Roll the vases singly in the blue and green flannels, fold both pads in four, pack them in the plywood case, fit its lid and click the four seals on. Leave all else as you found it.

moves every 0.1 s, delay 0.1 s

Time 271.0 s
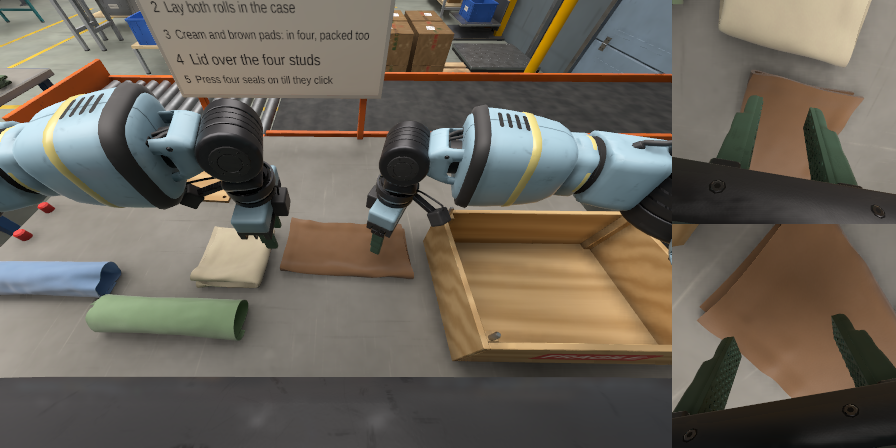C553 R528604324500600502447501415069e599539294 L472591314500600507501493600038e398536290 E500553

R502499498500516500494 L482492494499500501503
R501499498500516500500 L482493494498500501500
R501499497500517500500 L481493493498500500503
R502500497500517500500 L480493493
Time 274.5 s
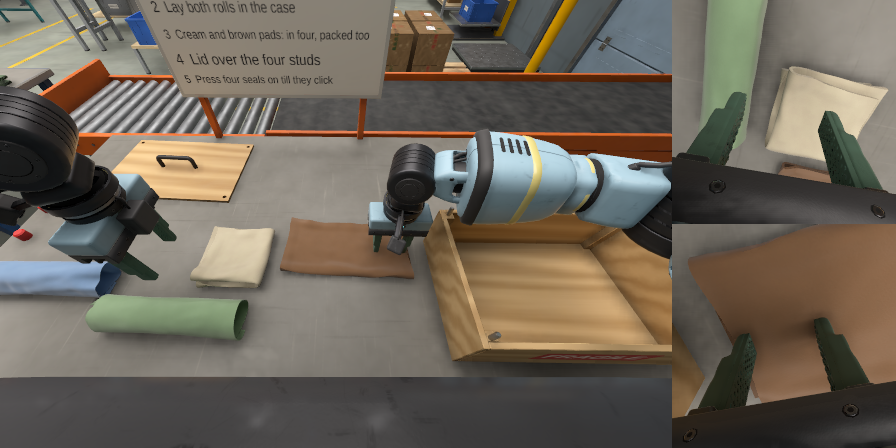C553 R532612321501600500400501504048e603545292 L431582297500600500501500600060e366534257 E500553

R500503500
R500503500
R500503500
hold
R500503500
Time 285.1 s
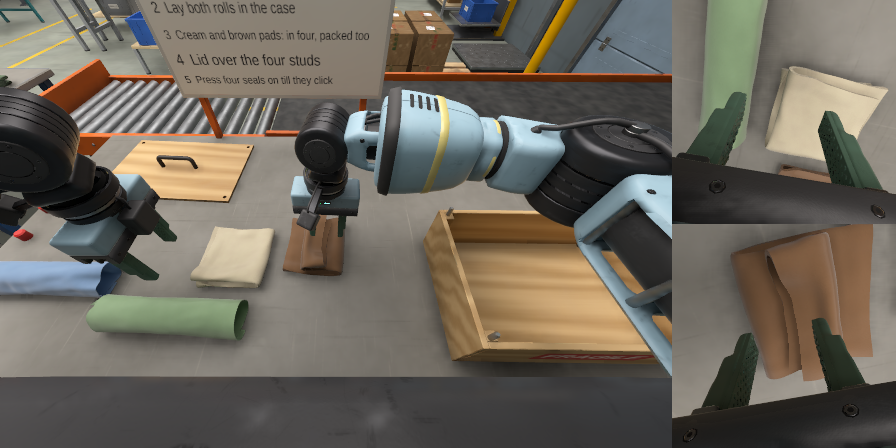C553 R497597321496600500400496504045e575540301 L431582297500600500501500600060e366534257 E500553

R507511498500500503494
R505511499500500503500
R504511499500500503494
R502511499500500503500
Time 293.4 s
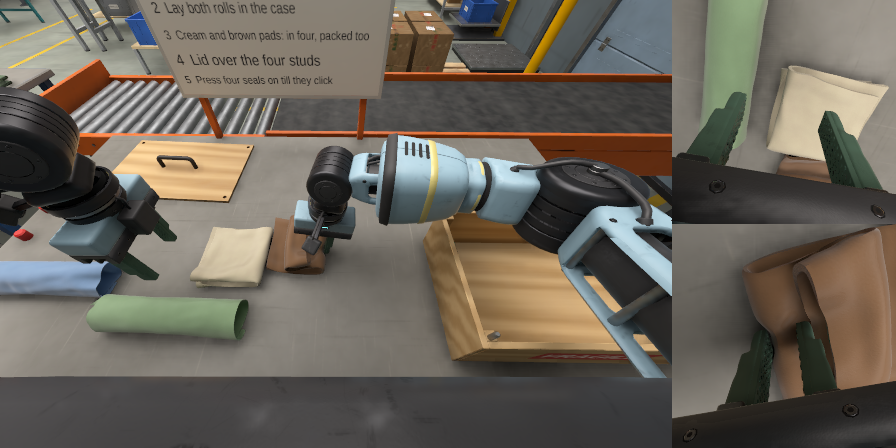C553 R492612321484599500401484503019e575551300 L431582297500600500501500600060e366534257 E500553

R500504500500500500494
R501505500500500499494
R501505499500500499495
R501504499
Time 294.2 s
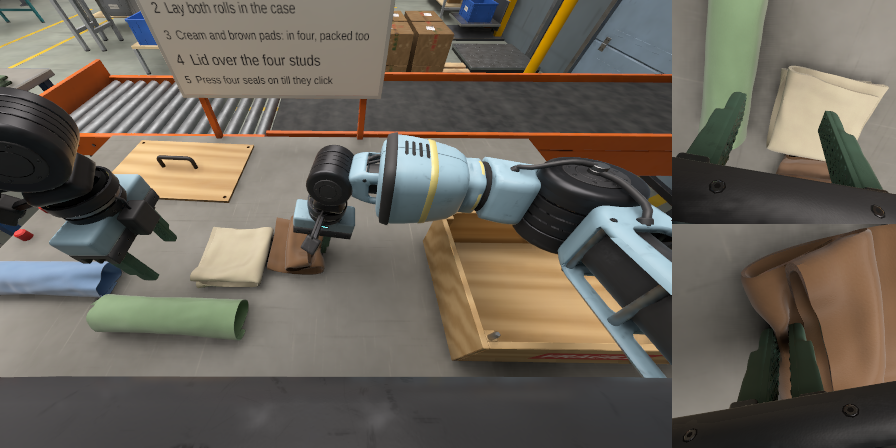C553 R492611321484599500401484504010e575551300 L431582297500600500501500600060e366534257 E500553

R501504500500500499497
hold
R501504500500500500497
hold
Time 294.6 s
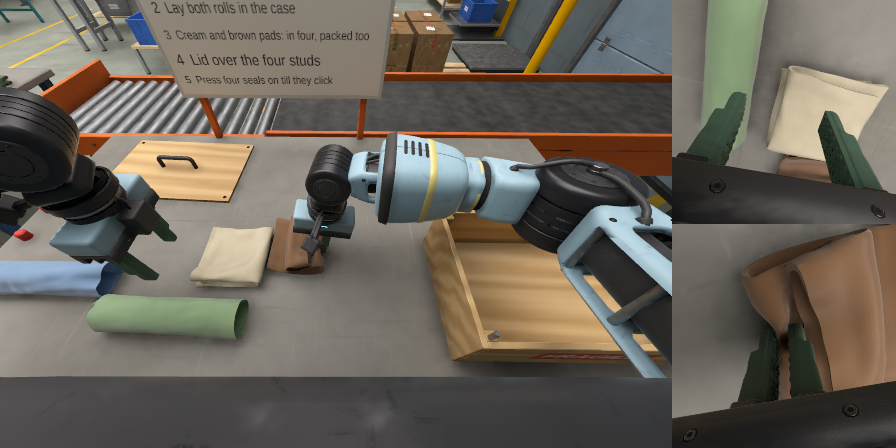C553 R492611321484599500401484504009e575551300 L431582297500600500501500600060e366534257 E500553

hold
hold
R502501500
R504496500
R505490500
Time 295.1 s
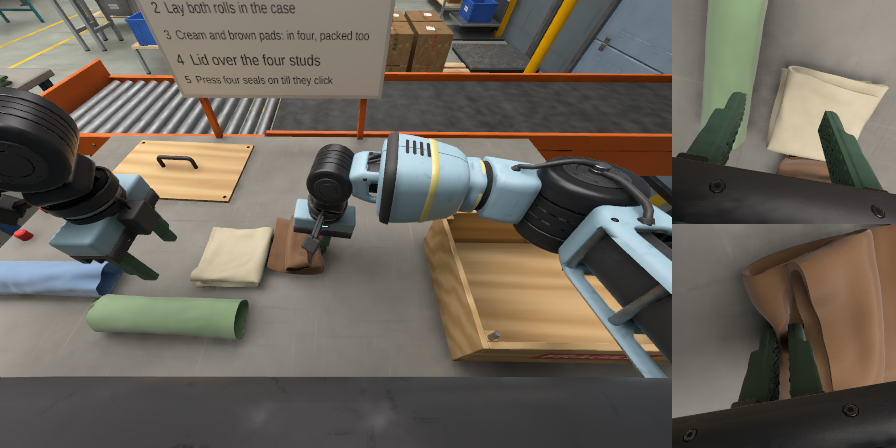C553 R493610320484599500401484503009e576551300 L431582297500600500501500600060e366534257 E500553

R506485500
R505482500500500499497
R504482500
R503482500
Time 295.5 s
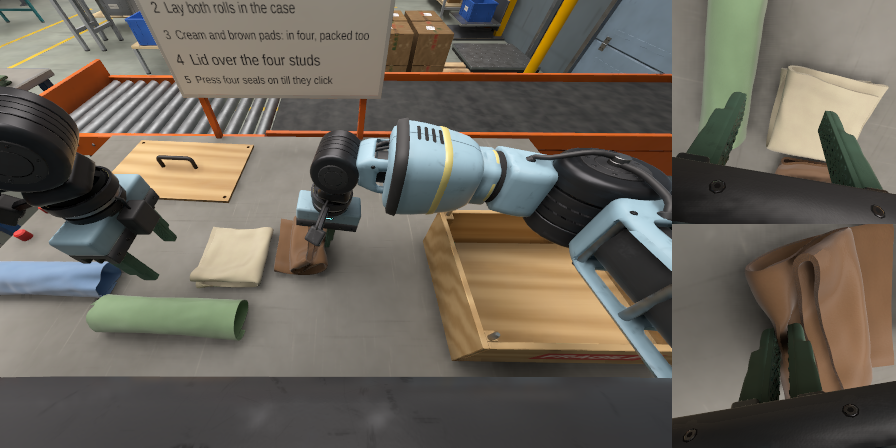C553 R495603320485599500401485503008e578547300 L431582297500600500501500600060e366534257 E500553

R503482500500500498500
R503482500500500497500
R503482500499501497500
R503482501499501497500
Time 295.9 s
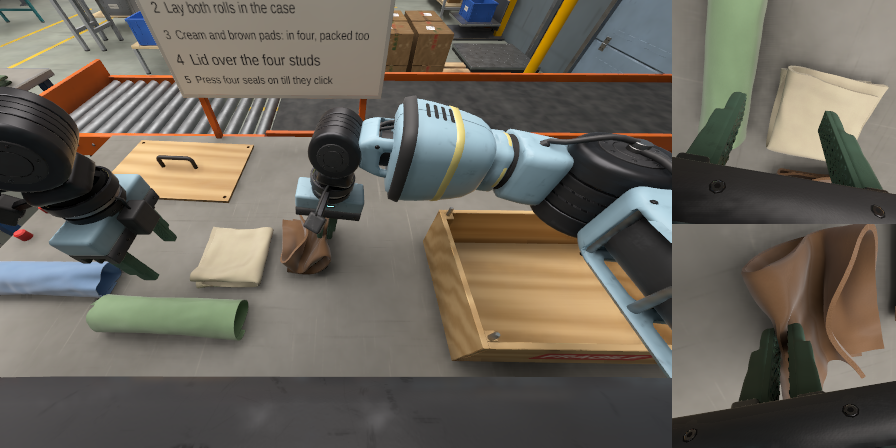C553 R496596320488599500401488504008e578544300 L431582297500600500501500600060e366534257 E500553

R502483500500500497500e495485502
R501485500500500497500
R501487500500500497500
R501490500
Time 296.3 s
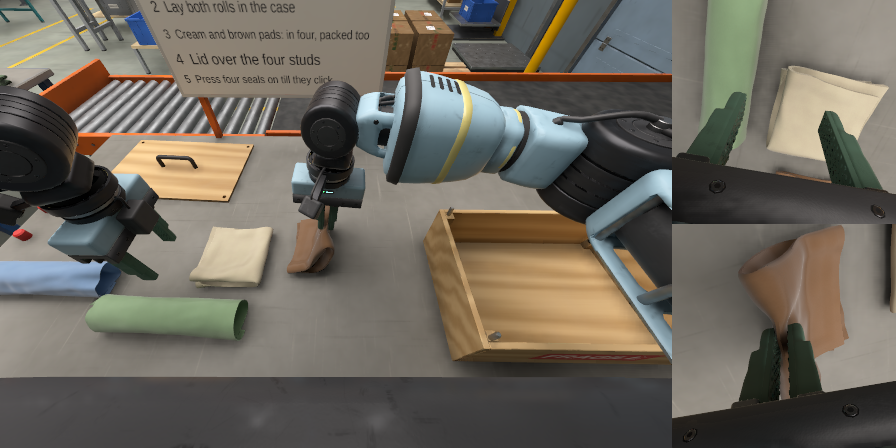C553 R497589320492600500400492504008e576538301 L431582297500600500501500600060e366534257 E500553

R500493500
hold
hold
hold
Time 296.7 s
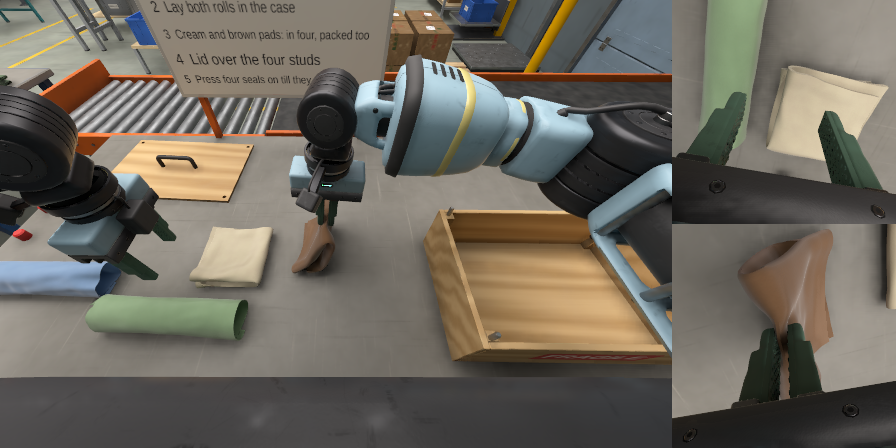C553 R497586320493600500400493504008e576536301 L431582297500600500501500600060e366534257 E500553

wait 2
R504501500
R508503499500500501500
R512505499500500502500
R514507499500500502500
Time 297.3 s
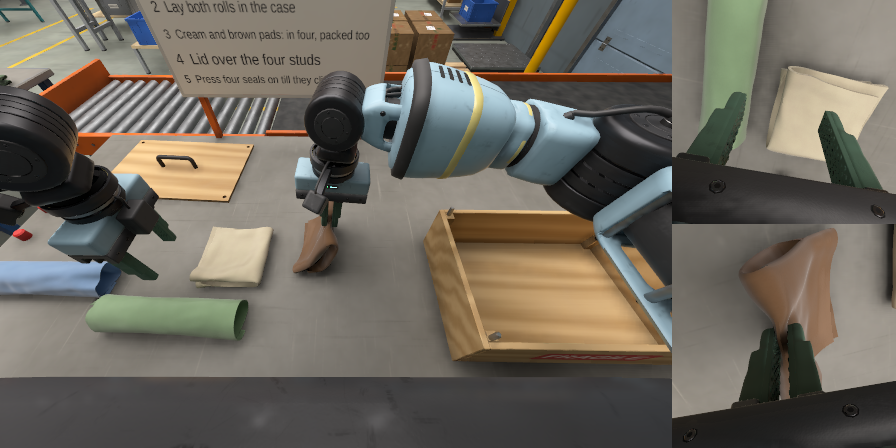C553 R499587320492600500400492504008e578537301 L431582297500600500501500600060e366534257 E500553

R515509499500500503500
R515509499500500503500
R515509500500500503500
R514509500500500503500
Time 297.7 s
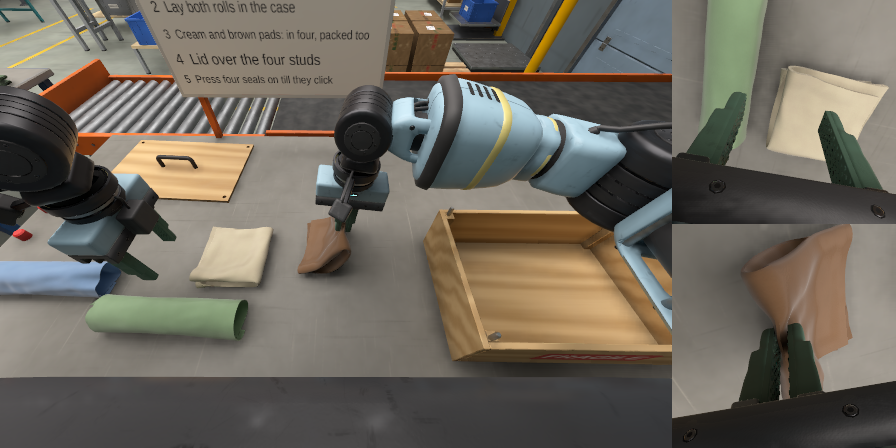C553 R506591320488599500401488504008e586540299 L431582297500600500501500600060e366534257 E500553

R513510499500500503500
R513511499500500502500
R513512499500500502500
R513512499500500503500
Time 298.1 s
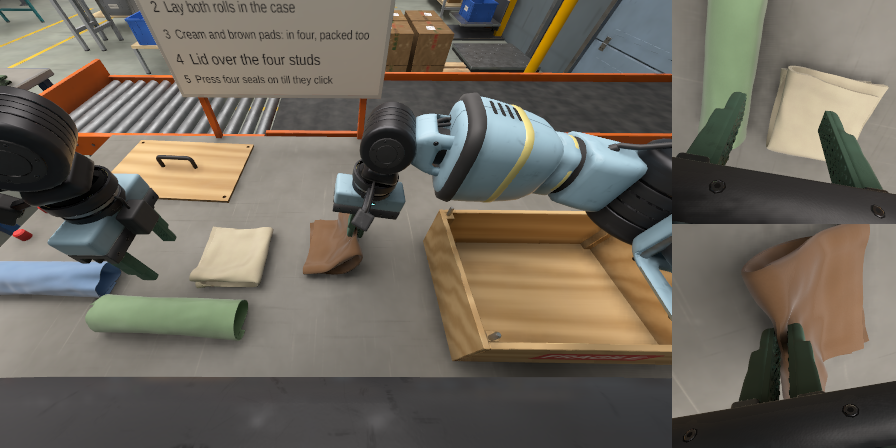C553 R512595320484599500401484504008e594544296 L431582297500600500501500600060e366534257 E500553

R512513499500499503500e515505493
R511513499500499502500
R511513499500500502500
R510514499500500502500
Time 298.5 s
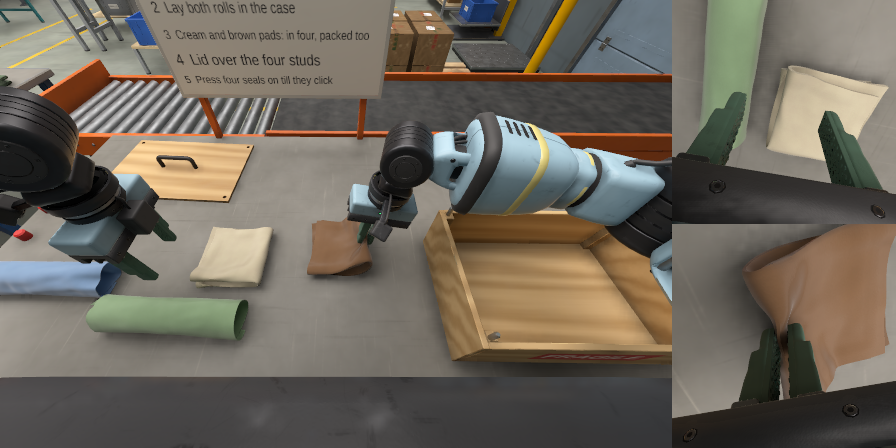C553 R517601319481598500402481503008e600546293 L431582297500600500501500600060e366534257 E500553

R510514500500500502500
R509514499500500502500
R507514499500500502500
R506512499
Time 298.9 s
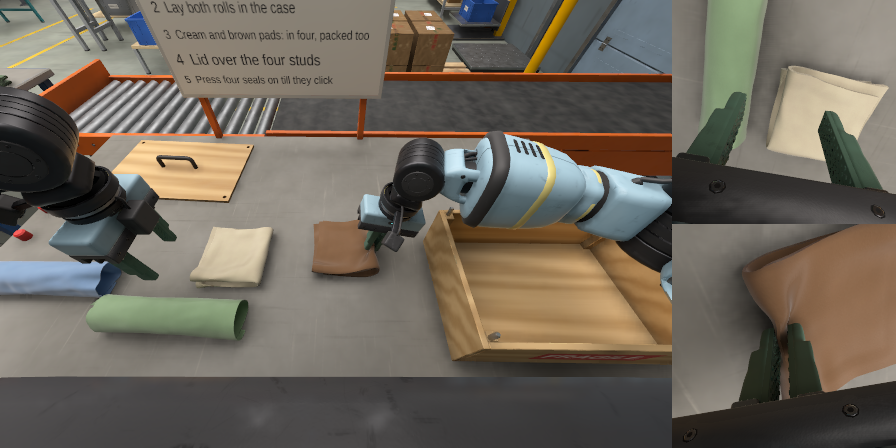C553 R521608319478597500403478503008e605550290 L431582297500600500501500600060e366534257 E500553

R504508500500500501500
R503506500
hold
hold
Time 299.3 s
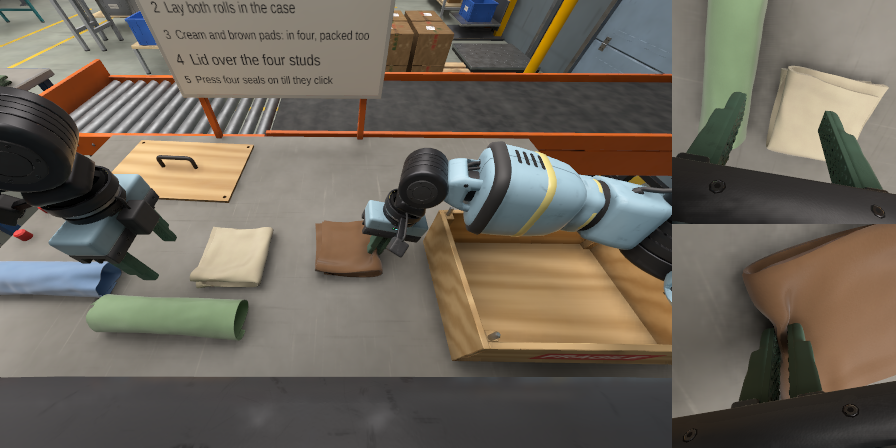C553 R523611319476597500403476503008e607553289 L431582297500600500501500600060e366534257 E500553

hold
R501500500500500500514 L501500502
R501498500500500500530 L503501503501500500503
R502495500 L505501505502500500500
R502490500500500500515 L506502506503500500500
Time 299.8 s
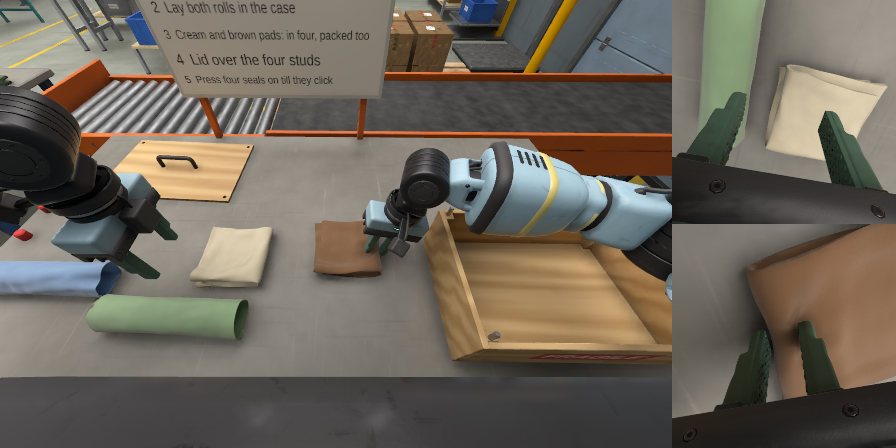C553 R523610319476597500403476503031e607552288 L432582298500600501501499600063e366534257 E500553

R501485500 L506502507503500500500
R500482500 L505502507503500500500
R500485499500497499500 L505501507503500500500
R500490497500493497505 L506501507503500500504
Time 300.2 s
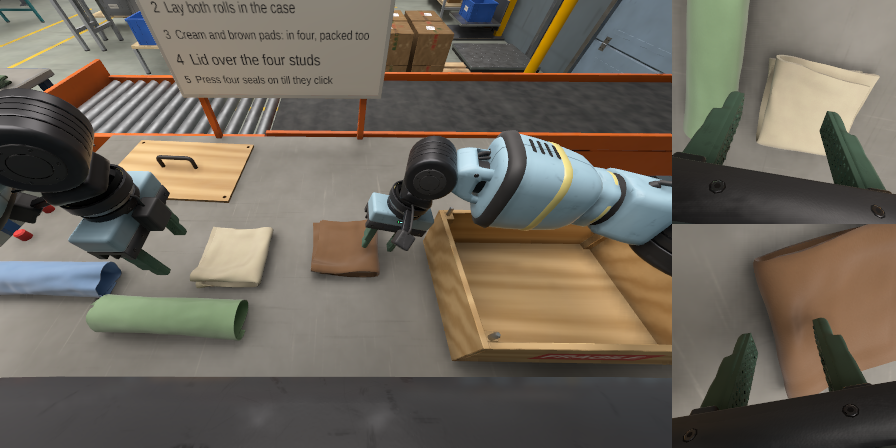C553 R524604319476597500403476503046e608550289 L434583301500600505501495600063e368534260 E500553

R500489496501489496500e495488505 L506502507
R501487495501486496504 L506502507502500500505
R502485494501485495500 L506502507503500500500
R502486493501485495504 L506501507503500500500
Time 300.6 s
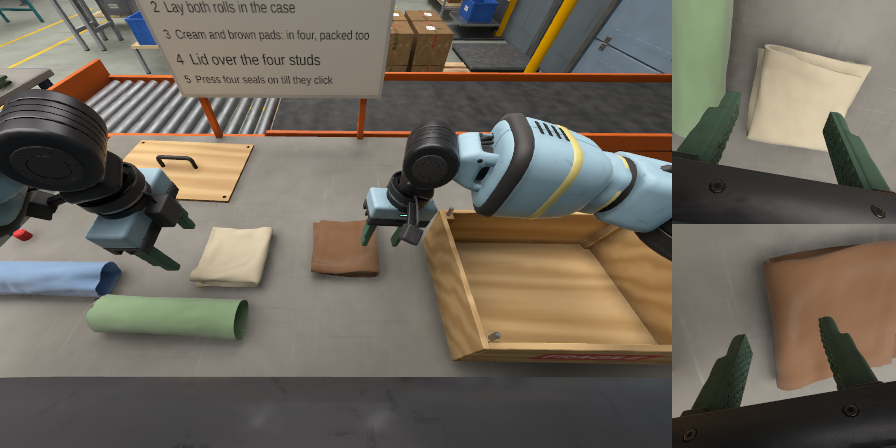C553 R524598317483598498403482484055e606544291 L437584304500600510501491600068e370535263 E500553

R501489493500485495500 L506501507503500500500
R501491494501485495500 L506502507503501500503
R502493495502485495500 L506502507503501500500e502499504
R502495495503484496505 L506502507503500499500e503498504
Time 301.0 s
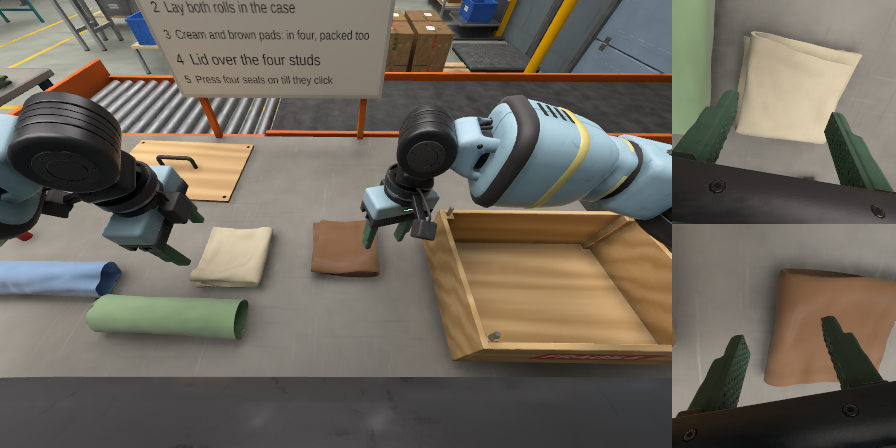C553 R525594314491600497408490462059e604541292 L440585308500599514502486599071e372535266 E500553

R502495495504484496500 L506501507503500499500
R501496495505485496500 L506501507503500500503
R501496495505486497500 L506501507503500500500
R502497494505486497505e500492500 L506502507502500500500
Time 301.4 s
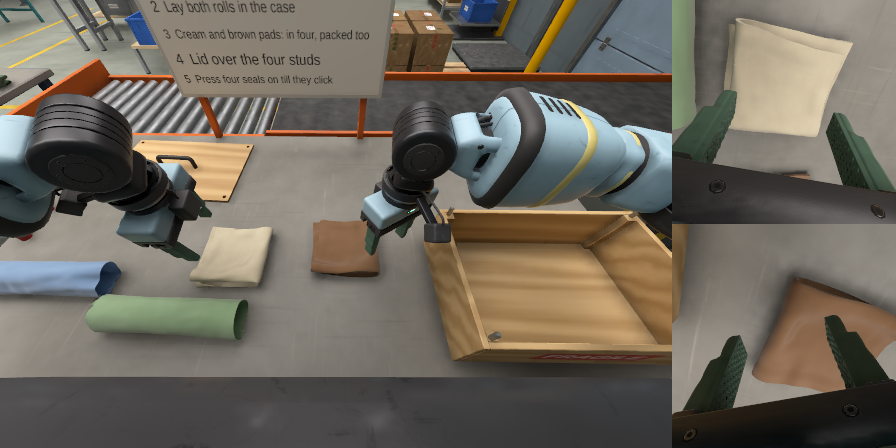C553 R525592312497600501418498443064e603539293 L442585310500598518501482598074e373535267 E500553

R503497495505485497500 L506502507503500500500
R502497495505485497500 L506502507503500500503
R502497495505485496500 L506502507503500500500
R502497495505485496505 L505501507503500500500
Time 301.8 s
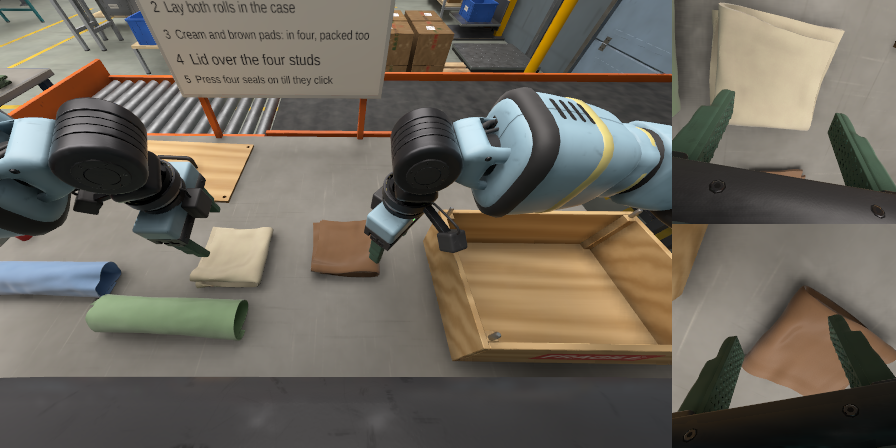C553 R526590310500600509432507427069e603536293 L445586313500598522501478598077e375535270 E500553

R502497494505485497500 L505501506502500500500
R502497494505485497500 L506502507502500500503
R502498495505485497500 L507502507503500500500
R502498495505485496505 L506502507503500500500
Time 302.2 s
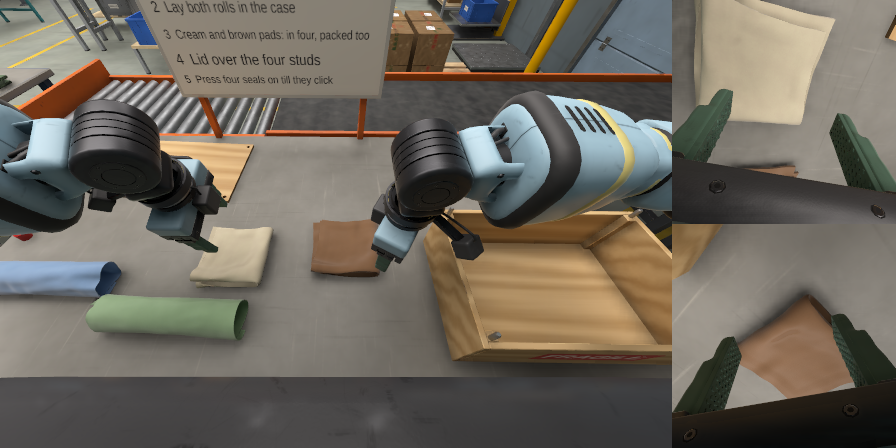C553 R527589307502598517452516414074e603534293 L447587317500597525501475597080e376536272 E500553

R502498495505485496500 L506501506503500500500
R502498494504485497500e503493498 L506501507503500500503
R503499494504486497500 L506501507503500500500
R503499494505486497504 L506502507503500500500
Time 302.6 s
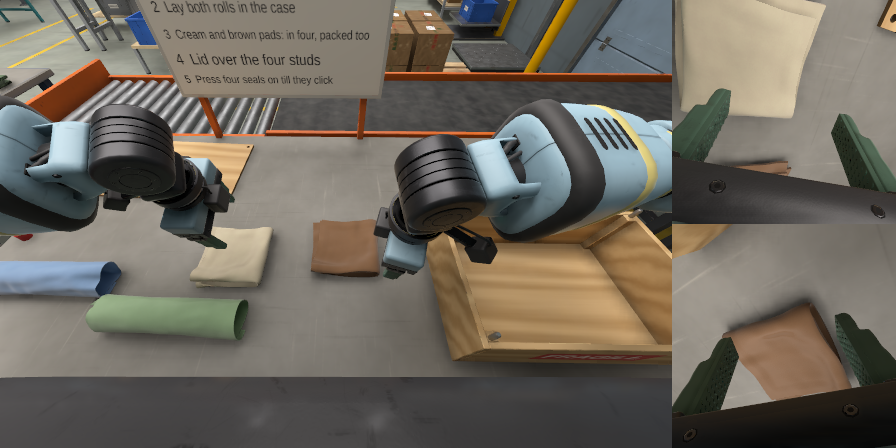C553 R528588305503597525474525407079e604533292 L450587320500595530501470595083e379536274 E500553

R502499495504487497500 L505502506502500500500
R502499496504489498500 L504501505502500500500
R501500497503492498500 L503501503
R501500498502495499500 L502501502
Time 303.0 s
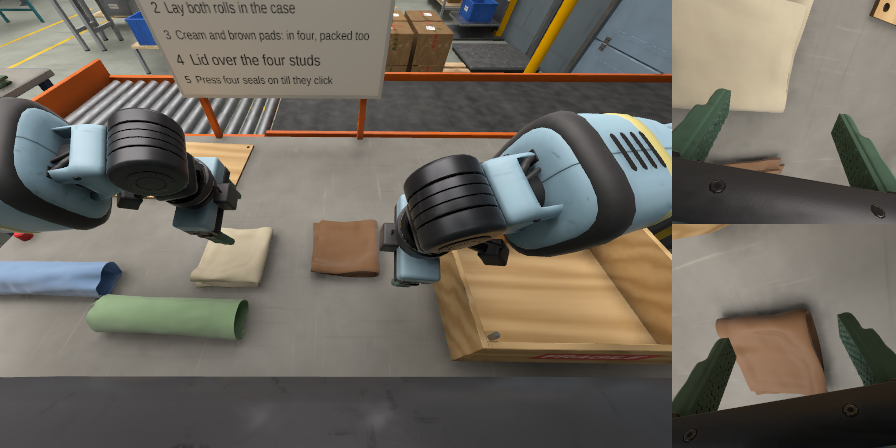C553 R529588303501595533494533406083e606531291 L452588322500594533501467594083e380537276 E500553

R500500499
R500500500500499500500
hold
hold
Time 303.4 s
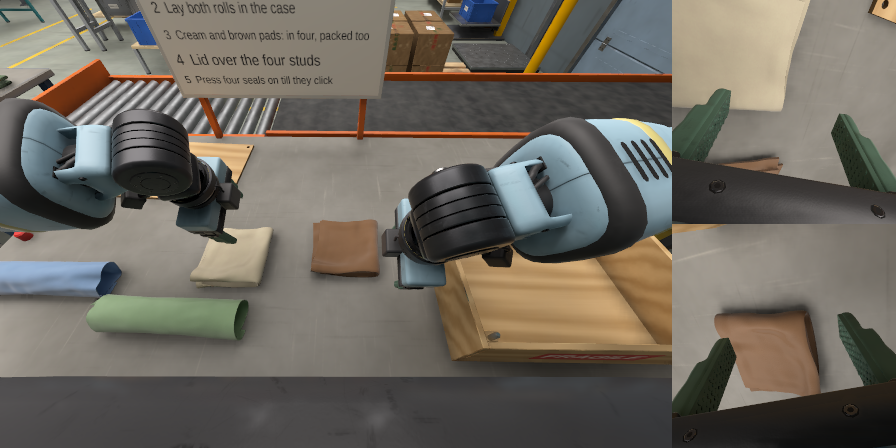C553 R529588302500594534499534406083e606531291 L453588323500594534501466594083e381537277 E500553

hold
L500500500501500500500 B500502500
B499505500
B497508500
B496511500
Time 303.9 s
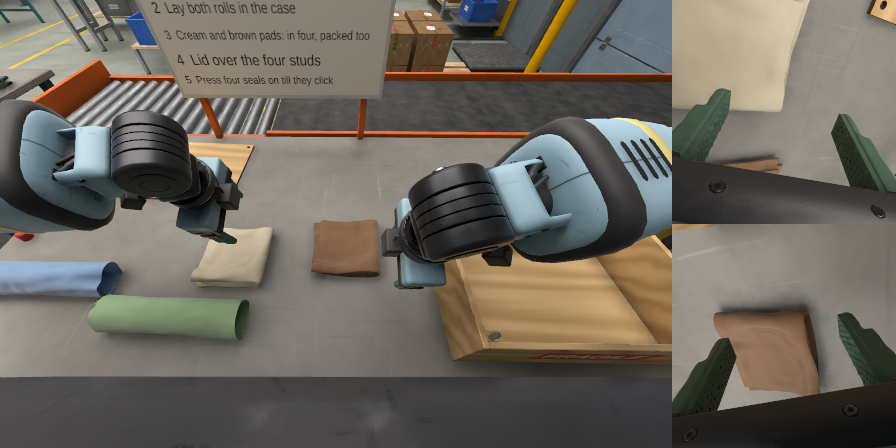C553 R529588302500594534499534406083e606531291 L453588323500594534501466594083e380537276 E500553

B496514500
B495517500
R499500500 B495520500
B494523500
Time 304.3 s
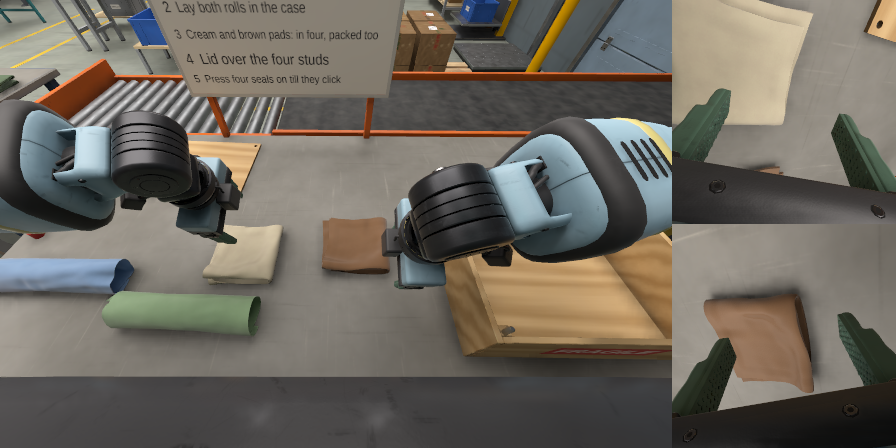C553 R529588302500594534499534406083e606531291 L453588323500594534501466594083e380537276 E500553

B493525499
B492527499
B491530500
B491532500
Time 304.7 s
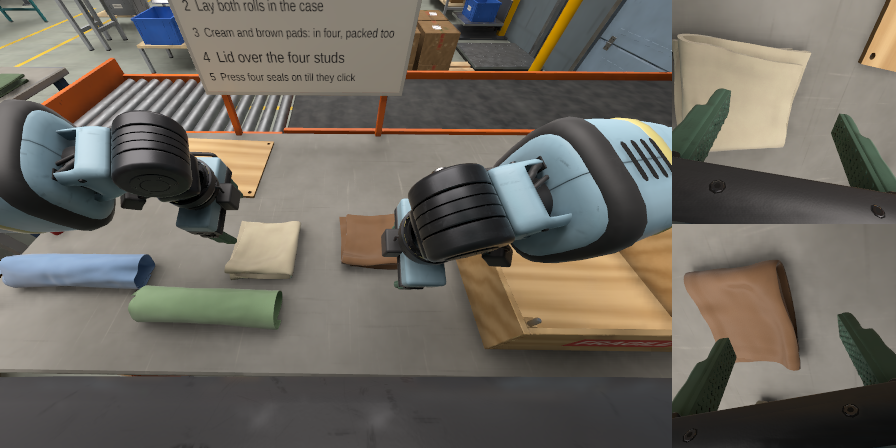C553 R529588302500594534499534406083e606531291 L453588323500594534501466594083e381537277 E500553

B491533500
B490534500
B489536500
B489538499
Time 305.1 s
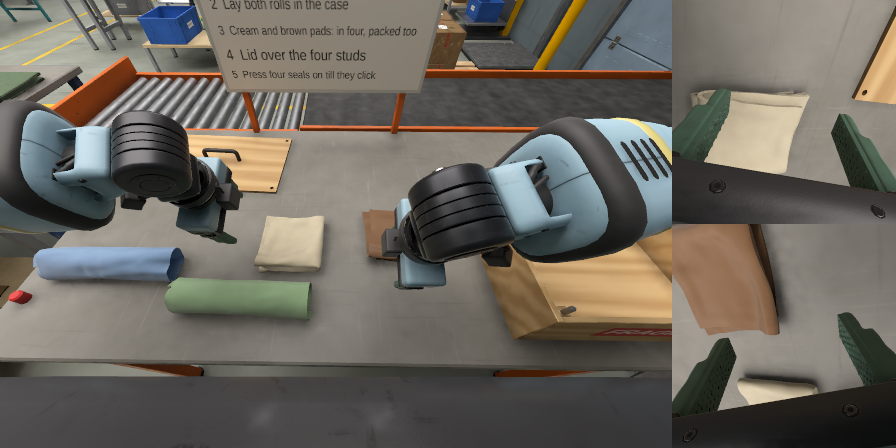C553 R529588302500594534499534406083e606531291 L453589323500594534501466594083e381537276 E500553

B489538499
B489538500
B489538500
B490538500
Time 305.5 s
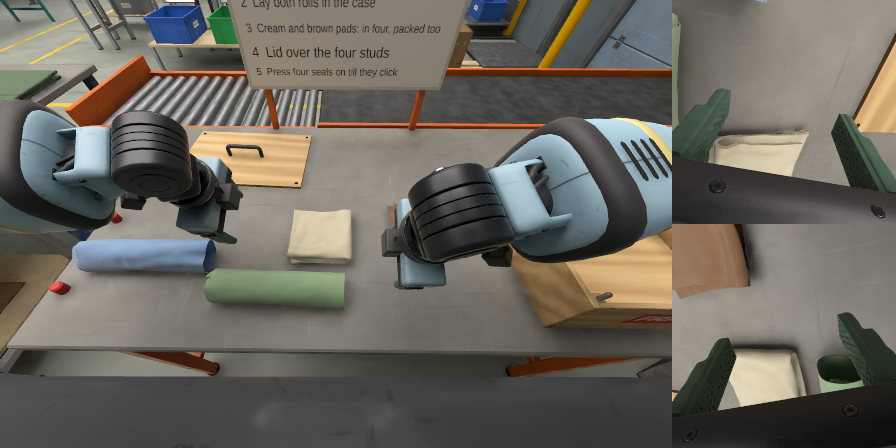C553 R529588302500594534499534406083e606531291 L453589323500594534501466594083e381537276 E500553

B489539499
B489538499
B489537500
B490535500
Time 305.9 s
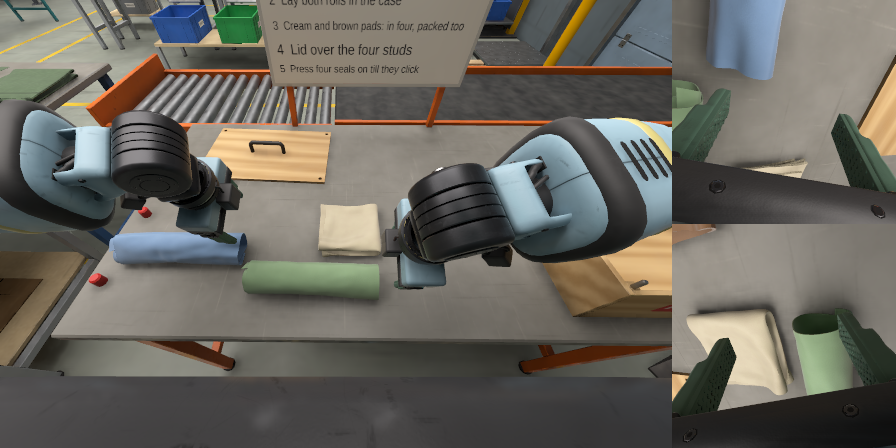C553 R529588302500594534499534406083e606531291 L453589323500594534501466594083e381537276 E500553

B490534500
B491533500
B491531500
B492529499
